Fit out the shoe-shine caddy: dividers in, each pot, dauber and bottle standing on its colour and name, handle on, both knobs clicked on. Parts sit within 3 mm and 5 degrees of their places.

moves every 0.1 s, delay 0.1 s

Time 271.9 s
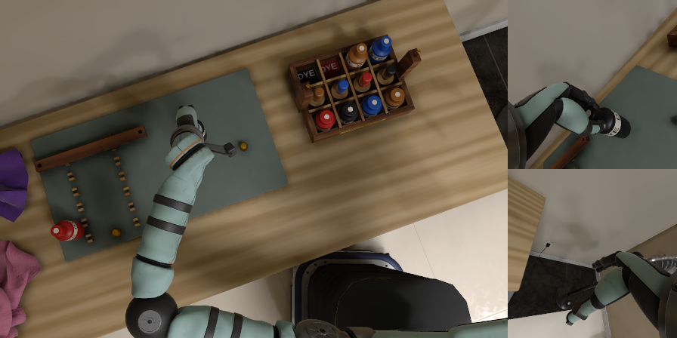C582 R696732277500600500531500595081t513490603i518589604m503590605e726700190 L477758312501600500530500405020t513477605i518445605m503444606e463720220

L542494532
L541494532501502501500
L541494531
L543494529501502500500
L544494527
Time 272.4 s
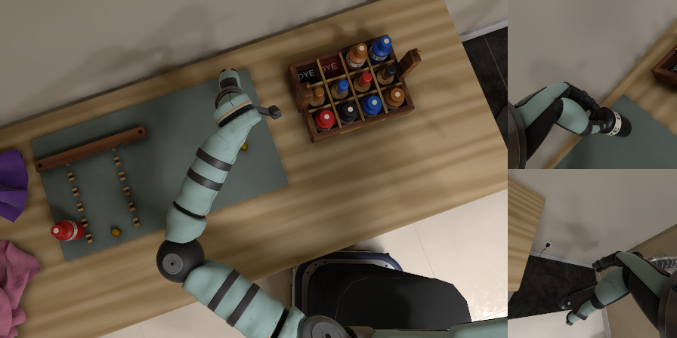C582 R696732277500600500531500595081t513490603i518589604m503590605e726700189 L499755331500600500527500404020t513477605i518445605m503444606e476729244

L545495525501502500500
L547495521
L548494517501501500500
L548494513501502499500
L546495509
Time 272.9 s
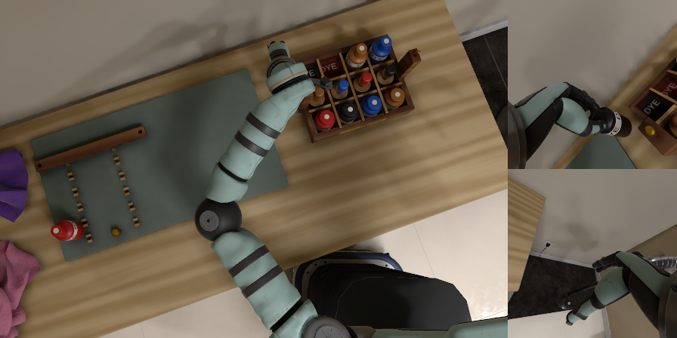C582 R696733277500600500531500595081t513490603i518589604m503590605e726700189 L525753343500600501524501403020t513477605i518445605m503444606e494729260

L538495506
L527497504
L515501502
L505504500
L500503498
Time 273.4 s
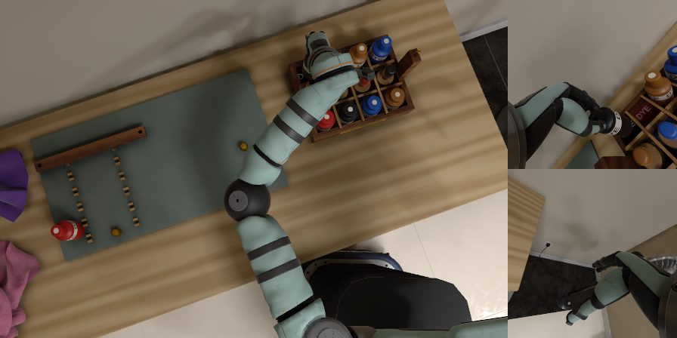C582 R696733277500600500530500595081t513490603i518589604m503590605e726700189 L541753347501600501523501403020t513477605i518445605m503444606e503729265

L499500498
hold
hold
hold
hold
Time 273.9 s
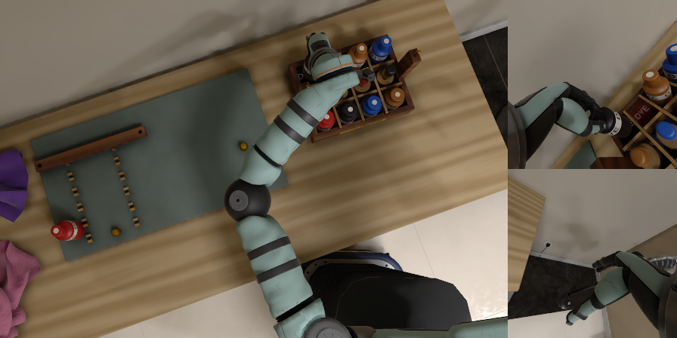C582 R696733277500600500531500595081t513490603i518589604m503590605e726700189 L541754347501600501523501403020t513477605i518445605m503444606e503730265

L498498499
hold
hold
hold
L499503499499501501500
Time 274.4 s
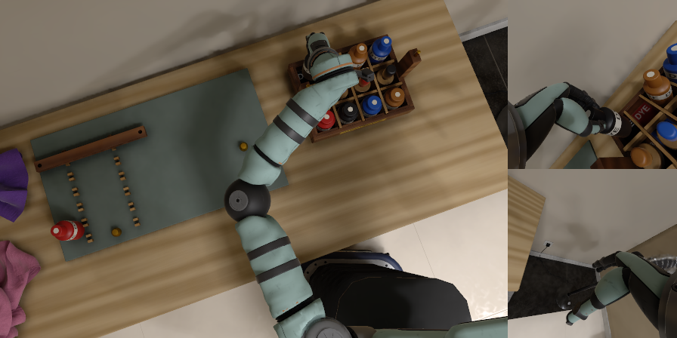C582 R696733277500600500530500595081t513490603i518589604m503590605e726700189 L541754347501600501523501403020t513477605i518445605m503444606e503730265

L499508499499501502500
L499512499499500502500
L499515499
L499518499
L499520498
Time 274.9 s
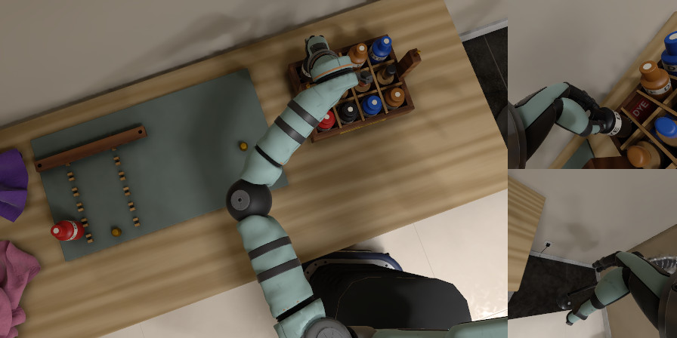C582 R696733277500600500530500595081t513490603i518589604m503590605e726700189 L541761347499600500522500402020t513477605i518445605m503444606e503733264

L499516498
L500510499t501493498i499503499
L500504499t500498500i500501500m500501500
Lt500501500i500499500m500499500
Lt500501500m500498500
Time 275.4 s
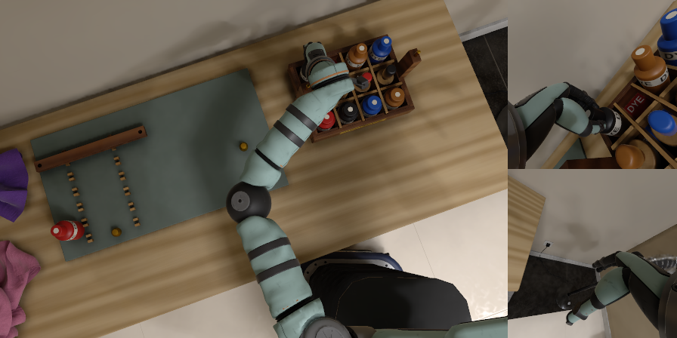C582 R696733277500600500530500595081t513490603i518589604m503590605e726700189 L541768347499600500522500402021t513478605i518445605m503444606e503736264

Lt500502500i500498500m500498500
Lt500502500i500498500m500497500
Lt500506500i500494500m500494500
Lt500507500i500493500m500493500
hold
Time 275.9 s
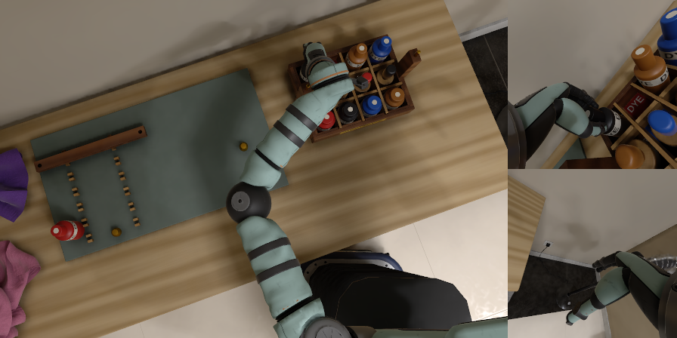C582 R696733277500600500530500595081t513490603i518589604m503590605e726700189 L541768347499600500522500402033t513483605i518439605m503438606e503736264

Lt500503500
hold
Li499499500
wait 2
L499488498
L499477498
L500473499
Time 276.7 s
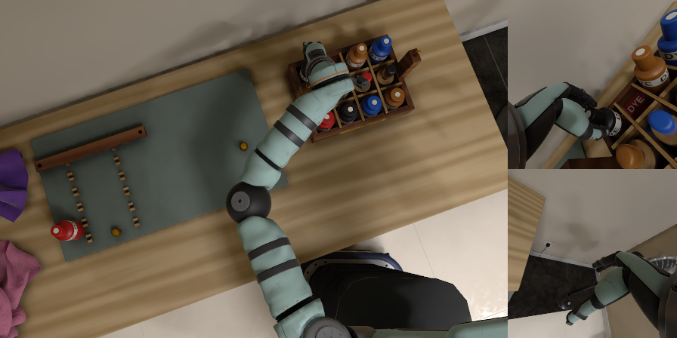C582 R696733277500600500530500595081t513490603i518589604m503590605e726700189 L541765347499600500522500402039t513486605i517435605m503435606e503734264

L499473499
L498474498500499500500
L496475497500498500500t500501500i500499500
L489472492500496500500
L480471486500494500500
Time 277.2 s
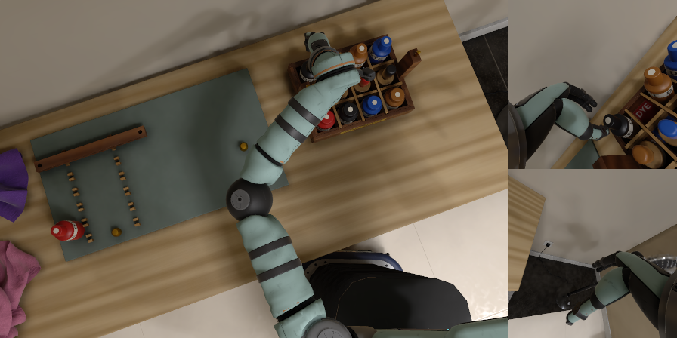C582 R696733277500600500531500595081t513490603i518589604m503590605e726700189 L540751346499600500524500403039t513487605i517435605m503435606e503727265

L468478478500492500500
L459488472500491500500
L454496469500490500500
L453500469500489500500
L453501469499487500500
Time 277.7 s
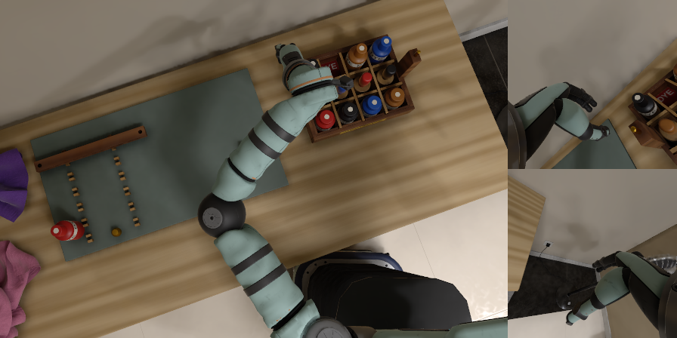C582 R696733277500600500530500595081t513490603i518589604m503590605e726700189 L520744333499600501540501408040t513487605i517434605m503435606e485724253

L453501469499487500500
L453500468499486500500
L453501468499486500500
L453501468500485500500
L453501469500485500500
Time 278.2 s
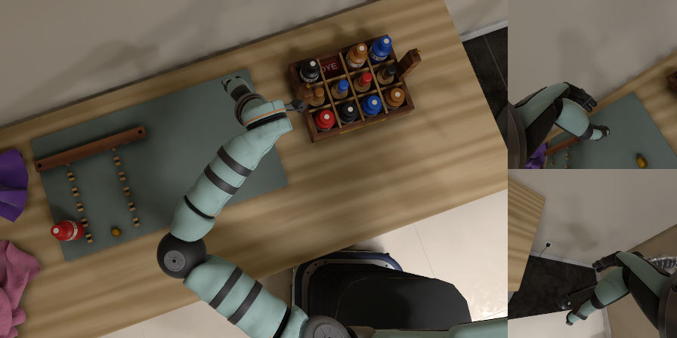C582 R696733277500600500530500595081t513490603i518589604m503590605e726700189 L494745316499600500562501422040t513487605i517434605m503435606e469718233

L454501469499485500500
L454500469499484500500
L454500469500484500500
L454500469500485500500
L454500468500485500500
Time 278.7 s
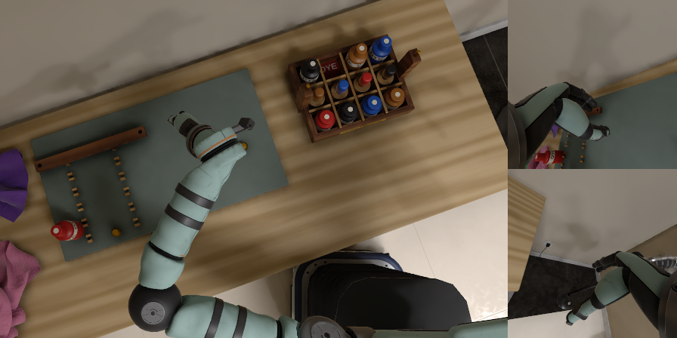C582 R696733277500600500530500595081t513490603i518589604m503590605e726700190 L469746299499600500582501443040t513487605i517434605m503435606e463705213

L455500468500484500500
L455500469499485500500
L454500469499485500500
L454500469500485500500
L455500469500486501500
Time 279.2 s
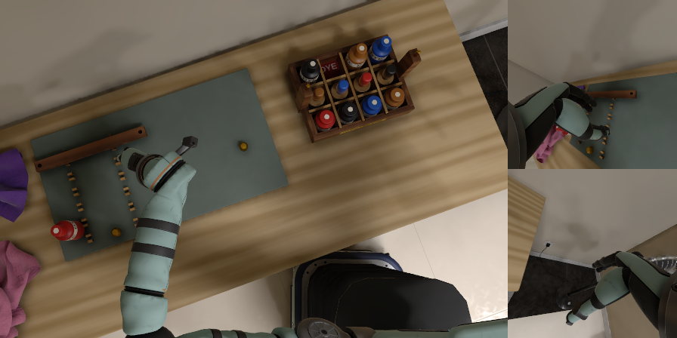C582 R696732277500600500530500595081t513490603i518589604m503590605e726700190 L443747282500600500595500469040t513487605i517434605m503435606e466690200

L455500469500487501500
L454500469500487500500e502495493
L454500469500487500500e500499495
L455500469500488501500e500501497
L455500468500489501500
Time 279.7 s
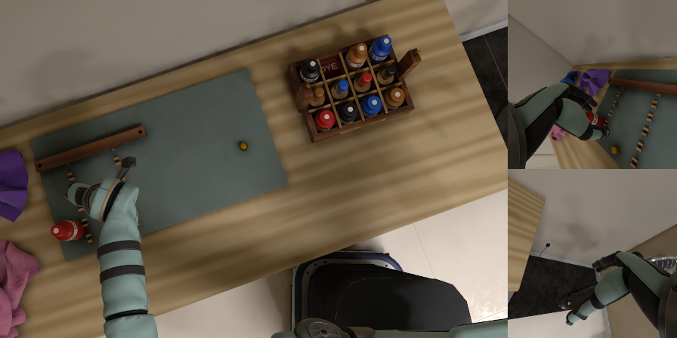C582 R696732277500600500530500595081t513490603i518589604m503590605e726700190 L418748266500600500600500494040t513487605i517434605m503435606e468686196

L456501470500490500500
L462505474499492500500
L469511478499494501500
L481517486500495501500
L492519494500497501500
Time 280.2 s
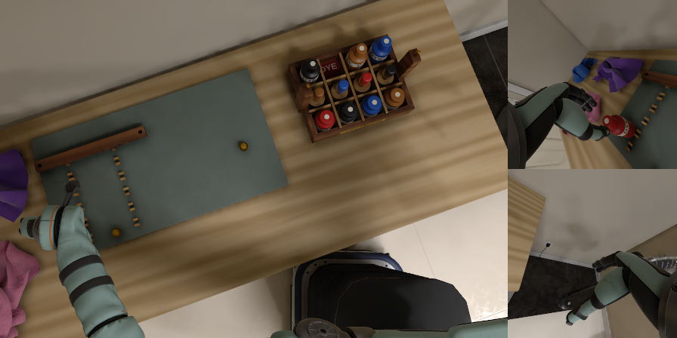C582 R696732277500600500530500595081t513490603i518589604m503590605e726700190 L397752252500600500600500510040t513487605i517434605m503435606e466690197

L498518498
L500514499
L502507499
hold
L501498499
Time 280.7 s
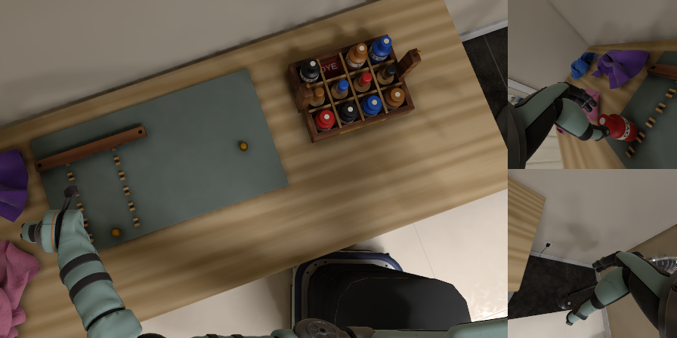C582 R696732277500600500530500595081t513490603i518589604m503590605e726700190 L396760251500600500599500511040t513487605i517434605m503435606e465693199

hold
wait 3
L502498500
hold
hold
hold
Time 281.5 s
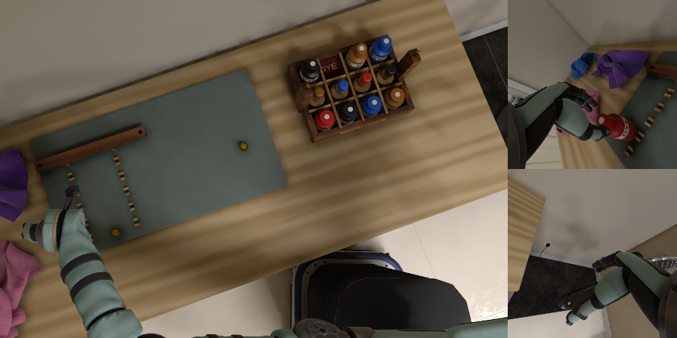C582 R696732277500600500530500595081t513490603i518589604m503590605e726700190 L396760251500600500599500511040t513487605i517434605m503435606e465693199

L501504497500499500500
L502510496
L501513497
L500513499t500496500i500503500m501503500
L500512499t500496499i500502500m501502499
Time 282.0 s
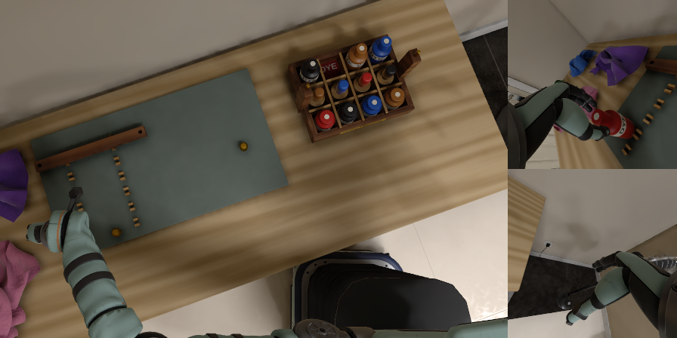C582 R696732277500600500531500595081t513490603i518589604m503590605e726700190 L396765251500600500599500512039t513487605i517435605m503435606e465694200

L501510499t500491499i500505500m500503499
L501505499t500499500i500501500m500501500
Lt500496500i500503500m500502500
Lt500503500i500499500m500500501
L501498499t500499500i500503500m500502500
Lt500496500i500505500m500505500
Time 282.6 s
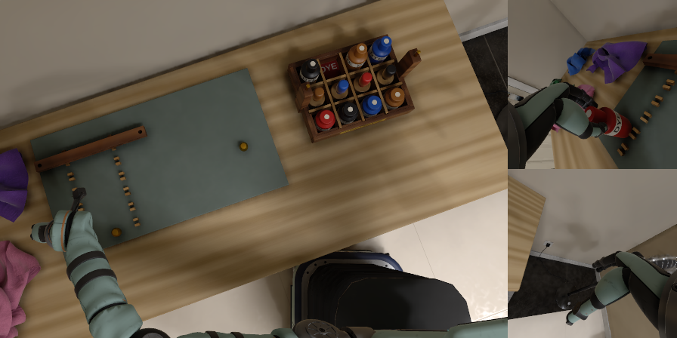C582 R696732277500600500530500595081t513490603i518589604m503590605e726700190 L396769251500600500599500512031t513482604i517439605m504438606e464696200

Lt500496500m500506500
Lt500496500i500505500m500505500
Lt500496500i500505500m500505500
Lt500501500i500501500m500501500
Lt500496499i500502499m500501499
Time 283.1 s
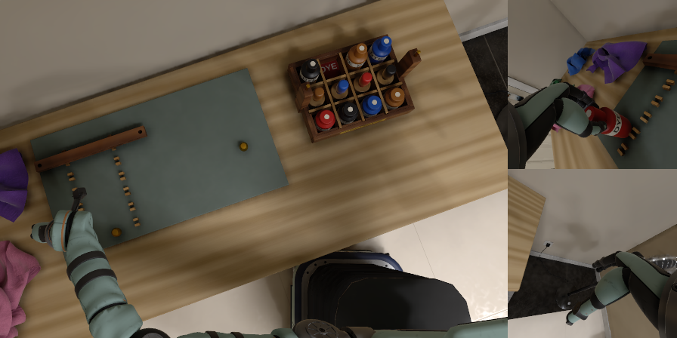C582 R696732277500600500530500595081t513490603i518589604m503590605e726700190 L396769251500600500599500512022t513479605i517444606m504445606e464696200

Lt500491498i500504499m500502499
L501497499
L500488499i500505499m500504499
L500478499t501492498i500506498
L501475498
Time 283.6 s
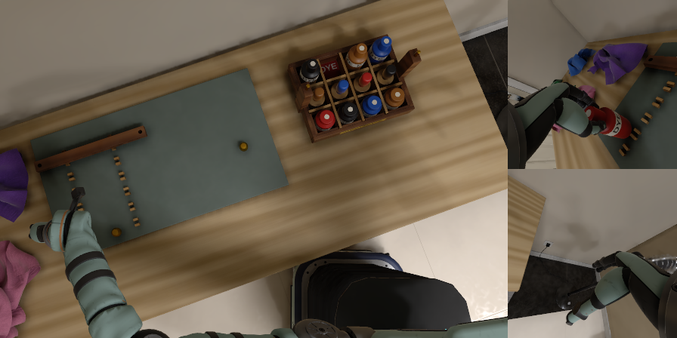C582 R696732277500600500530500595081t513490603i518589604m503590605e726700190 L396765251500600500599500512020t513477604i518445605m503445606e465694199

L501477498
L501485499
hold
hold
hold
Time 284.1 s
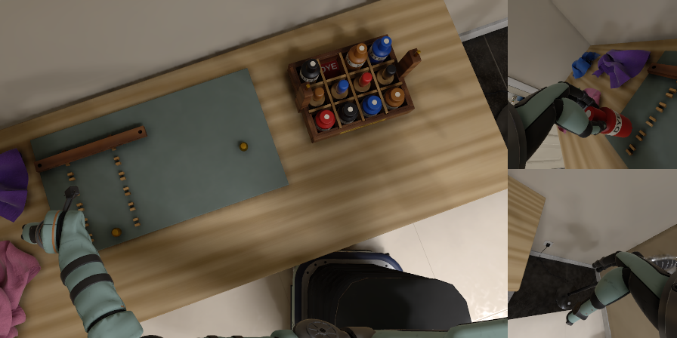C582 R696732277500600500531500595081t513490603i518589604m503590605e726700190 L396759251500600500599500512020t513478604i518445605m503445605e466692198

L509496506
L518494515500501500500
L527492524500503500500
L535491530500504500500
L539490534500504500500
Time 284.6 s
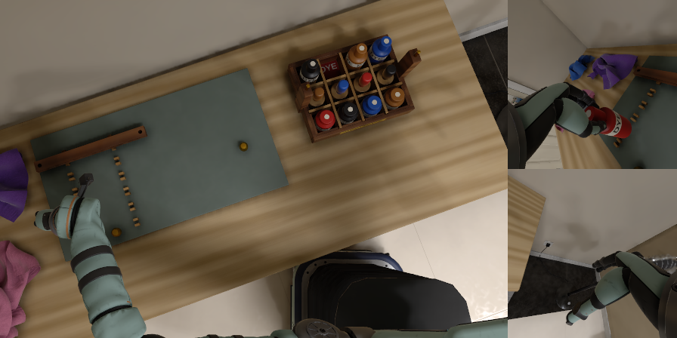C582 R696732277500600500531500595081t513490603i518589604m503590605e726700190 L407756261499600500600501509020t513478604i518445605m503445605e466692199

L540490535500504499500
L540489536501505499500
L540490536501506500500
L540490535500506500500
L540490535500506499500
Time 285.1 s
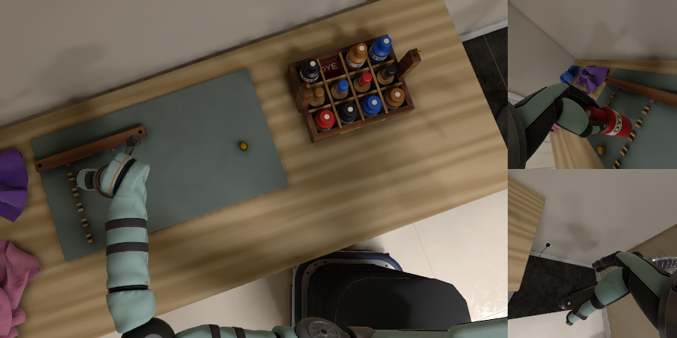C582 R696732277500600500531500595081t513490603i518589604m503590605e726700190 L429752281500600500600500499020t513478604i518445605m503445605e463700206

L540490536500506499500
L540490536500507500500e503521534
L540490535500507500500e506519534
L540490535500507500500e510517538
L540491535500507500500e514516539
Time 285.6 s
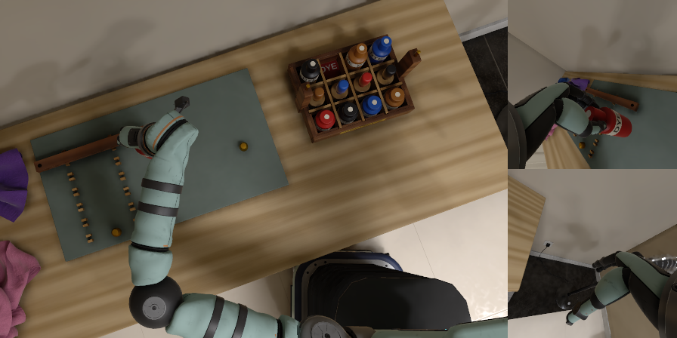C582 R696732277500600500531500595081t513490603i518589604m503590605e726700190 L451747302500600499599500486020t513478604i518445605m503445605e465712224

L540490535501507500500
L540490534501508500500
L541491533500508500500
L543490532500507500500
L544489530500507500500
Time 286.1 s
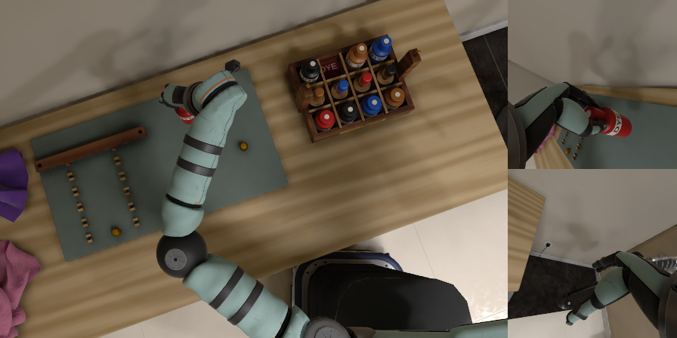C582 R696733277500600500531500595081t513490603i518589604m503590605e726700189 L474743321500600499596500473020t513478604i518445605m503445605e477716244

L545490528501508500500
L546490526501508500500
L547490524500507500500
L548490522500507500500
L550490519501507500500
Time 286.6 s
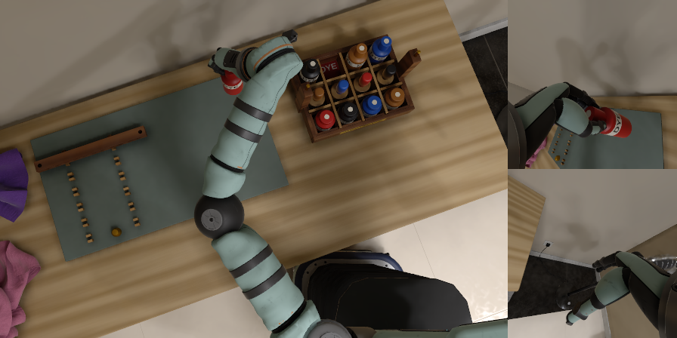C582 R696733277500600500531500595081t513490603i518589604m503590605e726700189 L500738336500600498591500459020t513478604i518445605m503445605e494715260

L550490517501507500500
L551490515501507500500
L551490512500506500500
L551490511500506500500
L552490511501506500500
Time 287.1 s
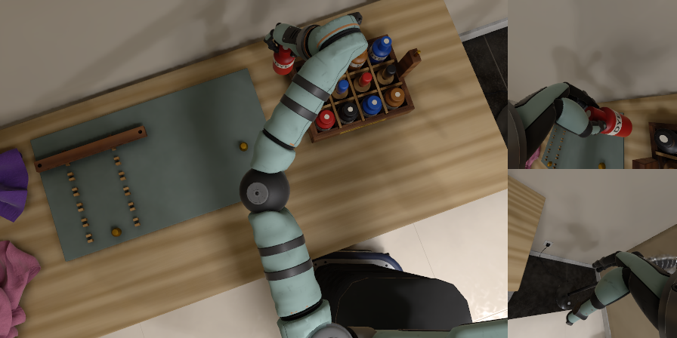C582 R696733277500600500531500595081t513490603i518589604m503590605e726700189 L528734346499600499586500448020t513478604i518445605m503445605e515711270

L552493510501505499500
L550498510500505499500
L542510508500504500500
L531521505501503500500
L517526503501503500500
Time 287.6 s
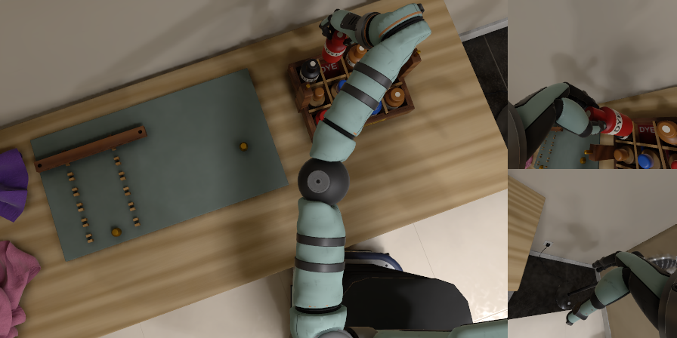C582 R697733277500600500531500595081t513490603i518589604m503590605e726700189 L553737351499600499581500442020t513478604i518445605m503445605e539710272

L506527500
L501523498
L499519498500501499500
L499517498
L498516497
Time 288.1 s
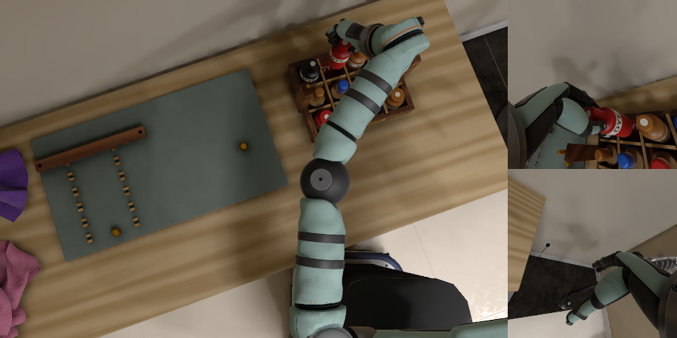C582 R696733277500600500530500595081t513490603i518589604m503590605e726700189 L555750352499600499580500439020t513478604i518445605m503445605e538717273

L499510497
L499502498
hold
hold
hold
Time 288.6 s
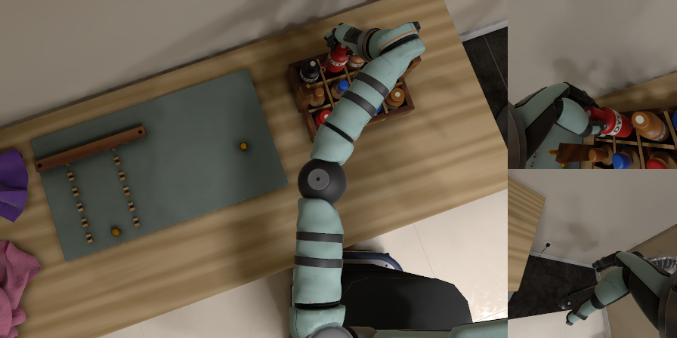C582 R696733277500600500530500595081t513490603i518589604m503590605e726700189 L555754352500600499580500440020t513478604i518445605m503445605e538719273

hold
L497498497
L496498496
hold
hold
